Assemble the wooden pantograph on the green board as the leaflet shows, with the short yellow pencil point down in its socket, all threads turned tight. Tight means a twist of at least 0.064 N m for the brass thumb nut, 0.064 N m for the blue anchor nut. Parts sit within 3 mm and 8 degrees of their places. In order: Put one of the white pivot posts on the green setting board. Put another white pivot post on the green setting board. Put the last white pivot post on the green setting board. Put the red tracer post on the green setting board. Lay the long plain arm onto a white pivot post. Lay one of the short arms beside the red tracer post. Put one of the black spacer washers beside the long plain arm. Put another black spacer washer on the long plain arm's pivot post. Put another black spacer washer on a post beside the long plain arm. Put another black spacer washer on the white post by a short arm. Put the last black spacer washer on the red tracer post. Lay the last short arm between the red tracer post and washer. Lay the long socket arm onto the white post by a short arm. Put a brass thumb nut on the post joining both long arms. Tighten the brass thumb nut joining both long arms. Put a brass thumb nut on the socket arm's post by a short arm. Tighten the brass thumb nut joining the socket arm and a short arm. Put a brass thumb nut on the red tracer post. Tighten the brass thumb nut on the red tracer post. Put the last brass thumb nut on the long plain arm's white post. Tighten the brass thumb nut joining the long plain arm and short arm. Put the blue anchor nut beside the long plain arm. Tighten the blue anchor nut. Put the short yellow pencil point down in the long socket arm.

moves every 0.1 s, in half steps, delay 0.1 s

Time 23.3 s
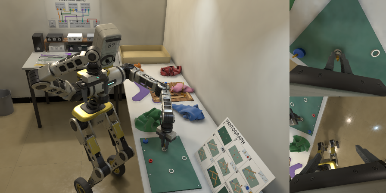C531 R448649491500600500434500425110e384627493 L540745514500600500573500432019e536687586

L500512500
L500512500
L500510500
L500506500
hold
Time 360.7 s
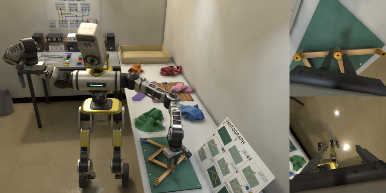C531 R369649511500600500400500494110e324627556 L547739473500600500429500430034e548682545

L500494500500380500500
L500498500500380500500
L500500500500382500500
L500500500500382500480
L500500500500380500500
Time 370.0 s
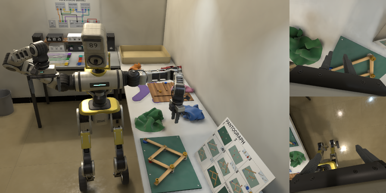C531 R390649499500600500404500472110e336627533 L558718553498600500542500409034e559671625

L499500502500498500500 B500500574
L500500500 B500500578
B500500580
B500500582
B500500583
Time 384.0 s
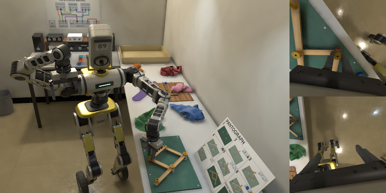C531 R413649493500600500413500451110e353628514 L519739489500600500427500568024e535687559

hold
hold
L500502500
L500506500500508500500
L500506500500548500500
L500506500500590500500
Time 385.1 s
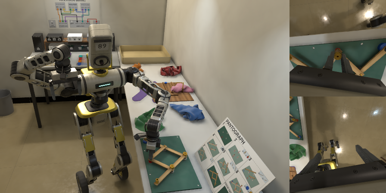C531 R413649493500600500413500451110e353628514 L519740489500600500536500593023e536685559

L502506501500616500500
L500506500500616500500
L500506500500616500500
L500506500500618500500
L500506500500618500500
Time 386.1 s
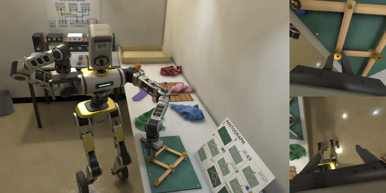C531 R413649493500600500413500451110e353628514 L519740489500600500561500420023e536683560

L500506500500616500500
L500506500502618501500
L500506500502618501500
L500506500500616500500
L500506500500616500500
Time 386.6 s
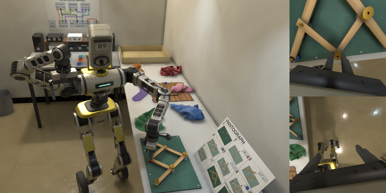C531 R413649493500600500413500451110e353628514 L519740489500600500460500408023e536682559

L500506500500616500500
L500506500500618500500
L500506500500618500500
L500506500500608500500
L500506500501570498500
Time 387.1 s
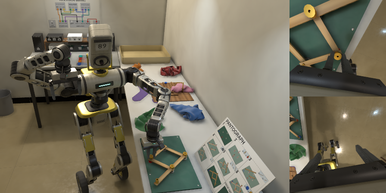C531 R413649493500600500413500451110e353628514 L519740489500600499402500480023e536681559

hold
hold
hold
L500502500502500501511
L499500502502492501500
L499498502500452500500
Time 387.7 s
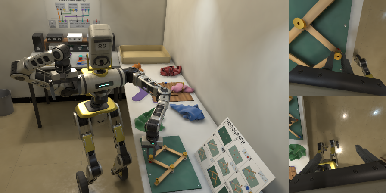C531 R413649493500600500413500451110e353628514 L519740489500600500400500500034e536681559

L500498500498408499500
L503498499500386500500
L500500500500382500500
L500500500500382500500
L500500500500382500500
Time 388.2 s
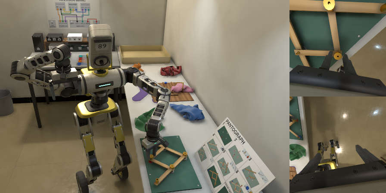C531 R413649493500600500413500451110e353628514 L519740489500600500429500430034e536681559

L500500500500380500500
L500500500500380500500
L500500500500380500500
L500500500500382500500
L500500500500382500500
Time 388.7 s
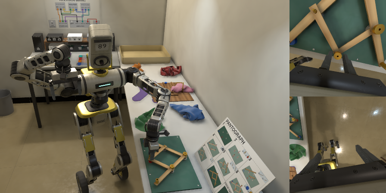C531 R413649493500600500413500451110e353628514 L519740489500600500530500404034e536682559

L500500500500382500500
L500500500500380500500
L500502500500380500500
L500500500500382500500
L500500500501382498500
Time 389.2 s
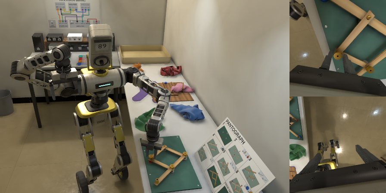C531 R413649493500600500413500451110e353628514 L519740489500600500600500493034e536683559

L500500500501382498500
L500500500500382500500
L500500500500380500500
L500500500500380500500
L500500500500382500500
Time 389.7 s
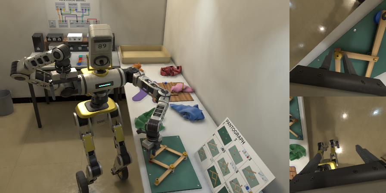C531 R413649493500600500413500451110e353628514 L519740489500600500552500585034e536684559

L500500500500382500500
L500502500500380500500
L500500500500380500500
L500500500500382500500
L500500500500390500500
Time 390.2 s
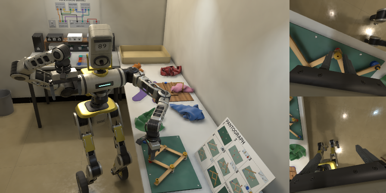C531 R413649493500600500413500451110e353628514 L519740489500600500458500591034e536686560

L500500500500430500500
L500500500500474500500
hold
hold
L500500500500500500467
hold
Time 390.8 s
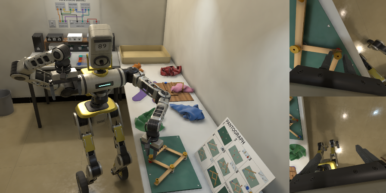C531 R413649493500600500413500451110e353628514 L519740489500600500418500557034e536686560

hold
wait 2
L500504500
L500506500500508500500
L499506502502548501500
L499506502502592501500
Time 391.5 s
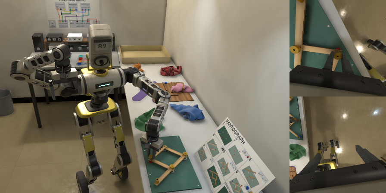C531 R413649493500600500413500451110e353628514 L519740489500600499419500558023e536686560

L500506500500616500500
L500506500500620500500
L500506500500620500500
L500506500500620500500
L502506501500620500500
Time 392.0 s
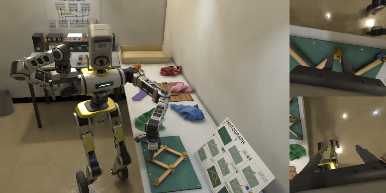C531 R413649493500600500413500451110e353628514 L519740489500600500513500599023e536685559

L502506501500620500500
L502506501500620500500
L502506501500620500500
L500506500500620500500
L500506500500620500500
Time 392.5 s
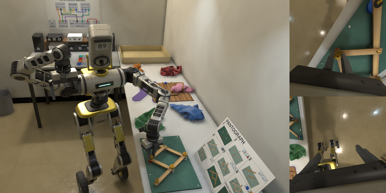C531 R413649493500600500413500451110e353628514 L519740489500600500590500544023e536684559

L500506500500620500500
L502506501500620500500
L500506500500620500500
L500506500500620500500
L500506500500622500500
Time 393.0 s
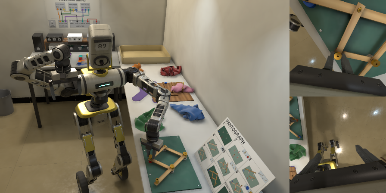C531 R413649493500600500413500451110e353628514 L519740489500600500573500432023e536682559

L500506500500622500500
L500506500499620502500
L500506500499620502500
L500506500500620500500
L500506500500620500500
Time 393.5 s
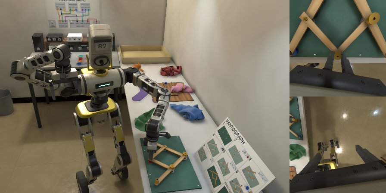C531 R413649493500600500413500451110e353628514 L519740489500600500473500404023e536682559

L500506500500620500500
L500506500500620500500
L500506500500620500500
L500506500502612501500
L500506500502572501500
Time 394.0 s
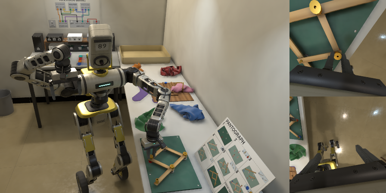C531 R413649493500600500413500451110e353628514 L519740489500600499405500469023e536681559

L500506500500528500500
hold
hold
L500502500500500500511
L500500500500492500500
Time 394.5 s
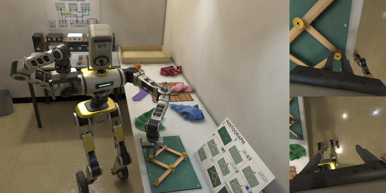C531 R413649493500600500413500451110e353628514 L519740489500600500400500501023e536681559

L500498500500452500500
L500498500500408500500
L500498500500386500500
L500500500500382500500
L500500500500382500500
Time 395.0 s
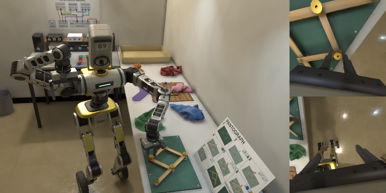C531 R413649493500600500413500451110e353628514 L519740489500600500415500448034e536681559

L500500500500380500500
L500500500500380500500
L500500500500380500500
L500500500500382500500
L500500500500382500500
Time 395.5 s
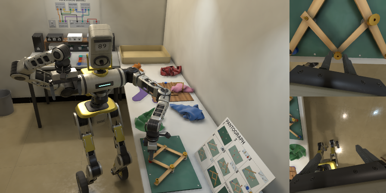C531 R413649493500600500413500451110e353628514 L519740489500600500508500400034e536682559

L500500500500382500500
L500500500500380500500
L500502500500380500500
L500502500500382500500
L500500500500382500500
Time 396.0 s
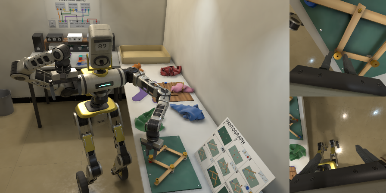C531 R413649493500600500413500451110e353628514 L519740489500600500596500471034e536683559

L500500500500380500500
L500500500500380500500
L500500500500382500500
L500500500501382498500
L500500500501380498500
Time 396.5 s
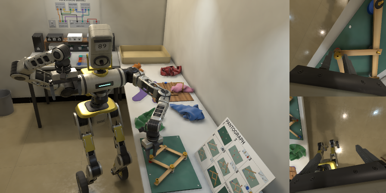C531 R413649493500600500413500451110e353628514 L519740489500600500570500572034e536684559

L500500500500380500500
L500500500500382500500
L500500500500382500500
L500500500500382500500
L500500500500380500500
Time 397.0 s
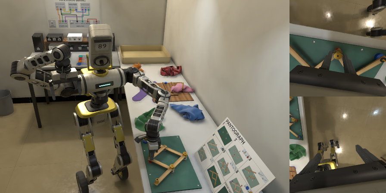C531 R413649493500600500413500451110e353628514 L519740489500600500468500595034e536685559

L500500500500388500500
L500500500500430500500
L500500500500474500500
hold
hold
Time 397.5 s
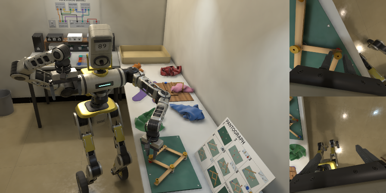C531 R413649493500600500413500451110e353628514 L519740489500600500417500556034e536686559

L500500500500500500467
hold
hold
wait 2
L500504500
L500506500500508500500
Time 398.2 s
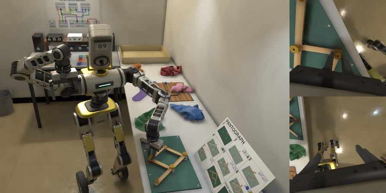C531 R413649493500600500413500451110e353628514 L519740489500600500417500556023e536686559

L499508502500550500500
L499508502500594500500
L500506500500614500500
L500506500502618501500
L500506500502620501500
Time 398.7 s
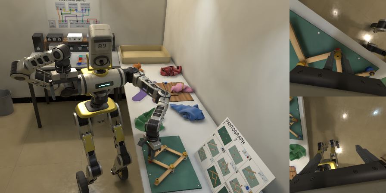C531 R413649493500600500413500451110e353628514 L519740489500600500470500595023e536685559

L502506501500622500500
L502506501500620500500
L502506501500620500500
L500506500500620500500
L500506500498620499500
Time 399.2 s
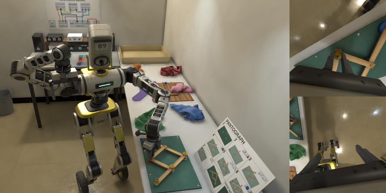C531 R413649493500600500413500451110e353628514 L519740489500600500563500578023e536684559

L500506500498620499500
L502506501500620500500
L502506501500620500500
L500506500500620500500
L500506500500620500500
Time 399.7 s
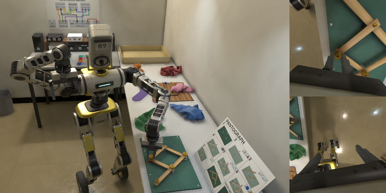C531 R413649493500600500413500451110e353628514 L519740489500600500598500480023e536683559

L500506500500622500500
L500506500500622500500
L502506501500620500500
L500506500500620500500
L500506500500620500500
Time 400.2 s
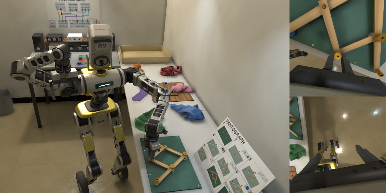C531 R413649493500600500413500451110e353628514 L519740489500600500527500404023e536682559

L500506500500620500500
L500506500500620500500
L500506500500620500500
L500506500500620500500
L500506500500620500500
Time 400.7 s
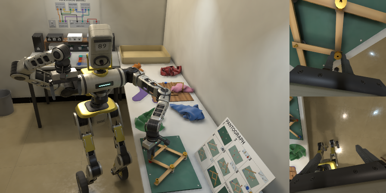C531 R413649493500600500413500451110e353628514 L519740489500600500420500440023e536681559

L500506500502612501500
L500506500502572501500
L500506500500528500500
hold
L500506500500502500500
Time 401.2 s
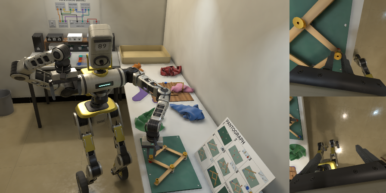C531 R413649493500600500413500451110e353628514 L519740489500600500400500500023e536681559

hold
hold
L500502500500500500511
L500500500500492500500
L500500500500452500500
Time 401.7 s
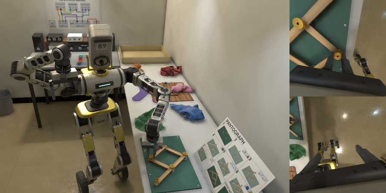C531 R413649493500600500413500451110e353628514 L519740489500600500400500501026e536681559

L500498500500406500500
L500500500500384500500
L500500500500382500500
L500500500500382500500
L500500500500380500500
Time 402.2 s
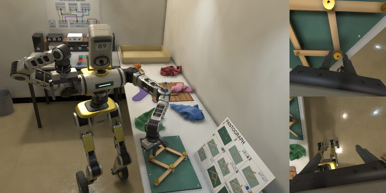C531 R413649493500600500413500451110e353628514 L519740489500600500428500430034e536681559

L500500500500380500500
L500500500500382500500
L500500500500382500500
L500500500500380500500
L500500500500380500500
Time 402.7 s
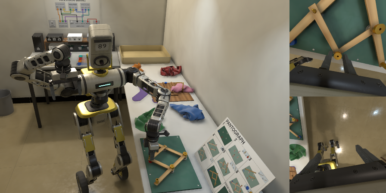C531 R413649493500600500413500451110e353628514 L519740489500600500529500404034e536682559

L500500500500382500500
L500500500500382500500
L500500500500380500500
L500500500501380498500
L500500500501380498500
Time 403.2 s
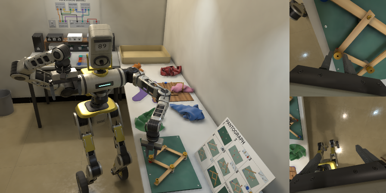C531 R413649493500600500413500451110e353628514 L519740489500600500600500493034e536683559

L500500500500382500500
L500500500500382500500
L500500500500380500500
L500500500500380500500
L500500500500382500500
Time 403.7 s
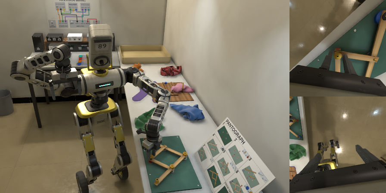C531 R413649493500600500413500451110e353628514 L519740489500600500561500579034e536684559

L500500500500382500500
L500502500500380500500
L500502500500380500500
L500500500500382500500
L500498500500390500500
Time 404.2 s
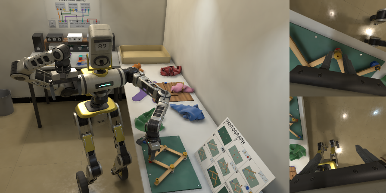C531 R413649493500600500413500451110e353628514 L519740489500600500448500585034e536686560

L500500500500430500500
L500500500500474500500
hold
hold
L500500500500500500467
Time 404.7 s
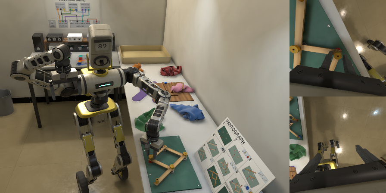C531 R413649493500600500413500451110e353628514 L519740489500600500417500556034e536686560

hold
hold
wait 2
L500504500
L500506500500508500500
L500508500500548500500
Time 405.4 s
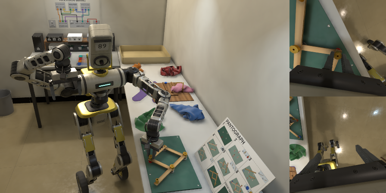C531 R413649493500600500413500451110e353628514 L519740489500600500418500557024e536686560

L500508500502592501500
L499508502502616501500
L501508503500620500500
L502508501500620500500
L502508501501620498500
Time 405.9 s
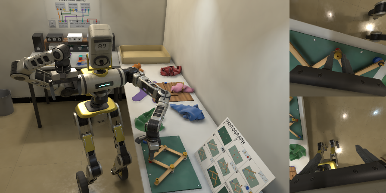C531 R413649493500600500413500451110e353628514 L519740489500600500502500600024e536685559

L500506500500620500500
L499506502500620500500
L499506502500622500500
L499506502500622500500
L500506500502620501500
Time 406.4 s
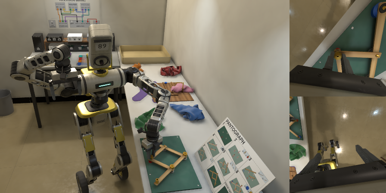C531 R413649493500600500413500451110e353628514 L519740489500600499585500553023e536684560

L500506500502620501500
L499506502500620500500
L499506502500620500500
L502506501500620500500
L502506501502620501500
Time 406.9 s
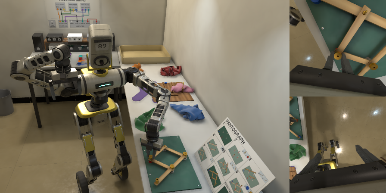C531 R413649493500600500413500451110e353628514 L519740489500600500587500450023e536683559

L502506501500620500500
L502506501500622500500
L502506501500622500500
L500506500501620498500
L500506500501620498500
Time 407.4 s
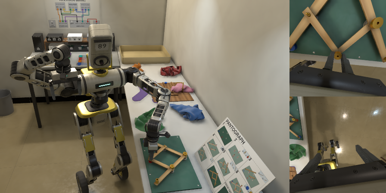C531 R413649493500600500413500451110e353628514 L519740489500600500484500401023e536682559

L502506501500620500500
L502506501500620500500
L500506500500620500500
L500506500500620500500
L500506500500614500500
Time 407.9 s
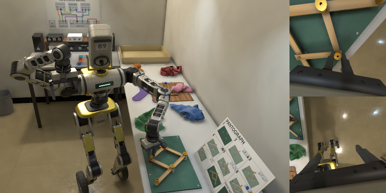C531 R413649493500600500413500451110e353628514 L519740489500600500405500469023e536681559

L500506500500574500500
hold
hold
hold
L500502500500500500511
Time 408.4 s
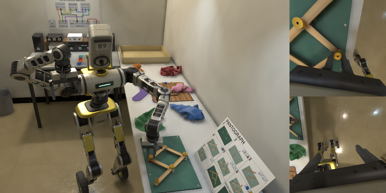C531 R413649493500600500413500451110e353628514 L519740489500600500400500500023e536681559

L500498500500492500500
L500494500500452500500
L500490500500408500500
L500488500500386500500
L500490500500382500500
